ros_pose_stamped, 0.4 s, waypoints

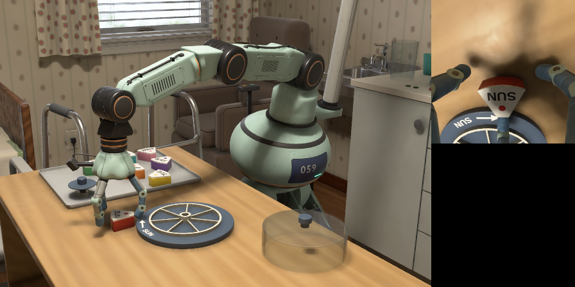R 163 -703 34, 2 -7 -100, -57 82 -6, 92, tips 0 -54 147, 47 27 146, -47 27 147. Base. Camera 1269 -1108 556, -81 50 -30, 52 85 0
pose: {position: {x: 0.1627, y: -0.7030, z: 0.0341}, orientation: {x: 0.300, y: -0.953, z: 0.034, w: 0.001}}
gripper: {position: 0.0919}
thumb: {thumb_x: 0.0000, thumb_y: -0.0540, thumb_z: 0.1467}
index: {index_x: 0.0467, index_y: 0.0268, index_z: 0.1464}
middle: {middle_x: -0.0467, middle_y: 0.0271, middle_z: 0.1469}
base: {forward: 0.0000, left: 0.0000, turn_left: 0.000}

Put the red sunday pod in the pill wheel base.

pose: {position: {x: 0.1663, y: -0.6962, z: 0.0337}, orientation: {x: 0.298, y: -0.954, z: 0.022, w: 0.001}}
gripper: {position: 0.0922}
thumb: {thumb_x: 0.0000, thumb_y: -0.0535, thumb_z: 0.1466}
index: {index_x: 0.0466, index_y: 0.0270, index_z: 0.1464}
middle: {middle_x: -0.0463, middle_y: 0.0265, middle_z: 0.1464}
base: {forward: -0.0001, left: 0.0002, turn_left: 0.000}
